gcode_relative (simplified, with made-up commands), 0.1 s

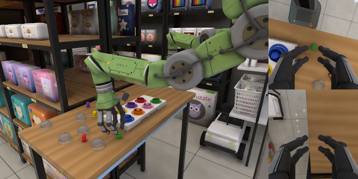R 482 -415 80, 0 0 -100, 0 100 0, 27, tips 18 -22 147, 18 21 147, -18 22 147, -18 -22 147. L 390 227 39, -20 -4 -98, -21 98 0, 26, tips 18 20 147, 18 -21 147, -18 -21 147, -18 21 146. Base. Camera -41 649 403, 59 -74 -33, -79 -62 -2

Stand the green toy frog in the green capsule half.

T1 G91 G1 X0.0 Y0.0 Z0.0 A0.0 B0.0 C0.0 S27.4
T2 G91 G1 X0.7 Y0.8 Z-1.5 A0.0 B0.0 C0.0 S14.8
